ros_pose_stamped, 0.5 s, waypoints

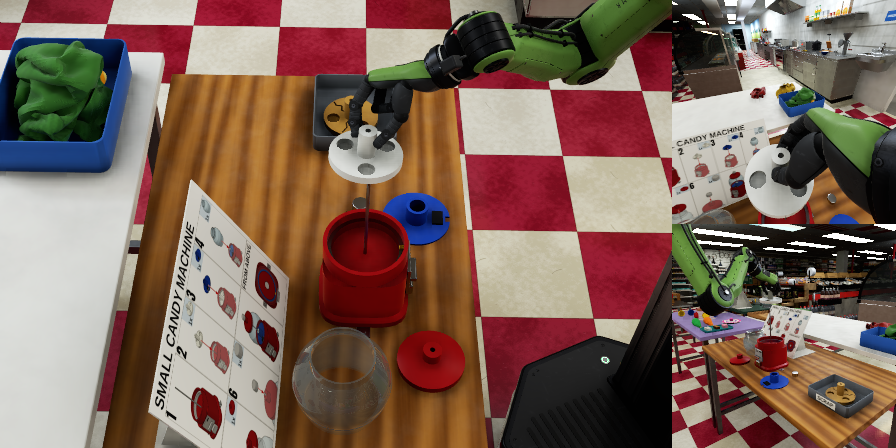R 514 -288 390, 51 26 -82, 46 -89 0, 21, tips 16 28 124, 23 65 125, 6 64 125, -10 43 56. Base. Camera 991 616 1406, -27 -58 -77, -91 41 1
pose: {position: {x: 0.5141, y: -0.2882, z: 0.3905}, orientation: {x: -0.926, y: -0.226, z: -0.295, w: 0.070}}
gripper: {position: 0.0211}
thumb: {thumb_x: 0.0156, thumb_y: 0.0279, thumb_z: 0.1242}
index: {index_x: 0.0234, index_y: 0.0646, index_z: 0.1250}
middle: {middle_x: 0.0056, middle_y: 0.0636, middle_z: 0.1253}
ring: {ring_x: -0.0101, ring_y: 0.0429, ring_z: 0.0555}
base: {forward: 0.0000, left: 0.0000, turn_left: 0.000}

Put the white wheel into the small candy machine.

pose: {position: {x: 0.5124, y: -0.2824, z: 0.3711}, orientation: {x: -0.922, y: -0.242, z: -0.293, w: 0.075}}
gripper: {position: 0.0064}
thumb: {thumb_x: 0.0157, thumb_y: 0.0410, thumb_z: 0.1202}
index: {index_x: 0.0234, index_y: 0.0592, index_z: 0.1239}
middle: {middle_x: 0.0063, middle_y: 0.0573, middle_z: 0.1222}
ring: {ring_x: -0.0100, ring_y: 0.0421, ring_z: 0.0562}
